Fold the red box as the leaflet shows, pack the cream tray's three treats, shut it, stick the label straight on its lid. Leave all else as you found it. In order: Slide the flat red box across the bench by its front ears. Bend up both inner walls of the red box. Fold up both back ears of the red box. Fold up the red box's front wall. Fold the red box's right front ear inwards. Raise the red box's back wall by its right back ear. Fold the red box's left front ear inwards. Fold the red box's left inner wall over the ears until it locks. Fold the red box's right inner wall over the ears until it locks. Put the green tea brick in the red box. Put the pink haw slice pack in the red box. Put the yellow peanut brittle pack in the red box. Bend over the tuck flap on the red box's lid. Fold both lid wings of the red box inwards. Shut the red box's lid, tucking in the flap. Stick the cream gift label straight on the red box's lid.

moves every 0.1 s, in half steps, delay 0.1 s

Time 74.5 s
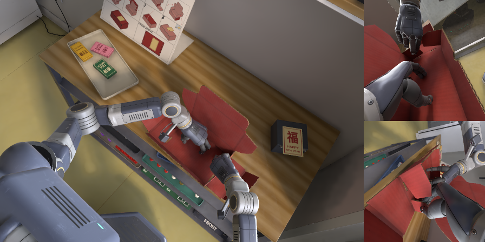C563 R557755335542572555421500561000t512540624i520553626m506552622r490543556l478541551e561726217 L529762354500600501411500545057t513489624i524416625m506418625r490459562l479460556e432727363

L494490500t502505501i500496501m500494501r500500502
L492458497t502515500i500487501m500485501r500500502l500500502
L493430495t500520499i500484500m500480500r500500502
L490424495t500516498r500500502
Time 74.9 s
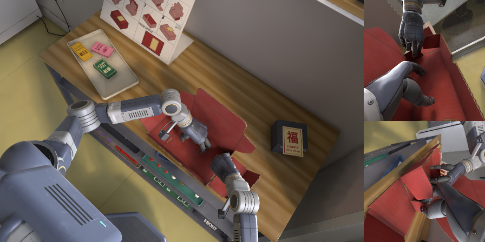C563 R558756336542573554421500562000t512540624i520553626m506552622r490543556l478541551e561727217 L528756354498600501411498545075t515498625i524407627m506408626r490460564l479461558e432725364

L482426494499500498500i500492499l500500501
L471436494498500494500e478482514
L451456495491500484500
L434474496485502473500
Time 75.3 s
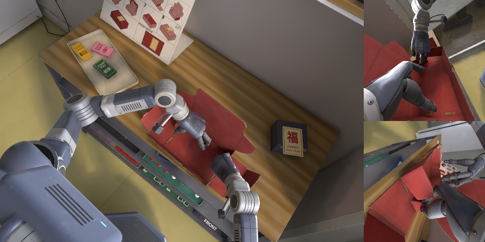C563 R558756336542572554421500562000t512540624i520553626m506552622r490543556l478541551e561727217 L523741353502600500411502545096t515510623i524397625m506396625r490460566l478461559e430720367

L424484497483502467500
L420490495483500467500
L420492495483500467500
L421494494481502469500
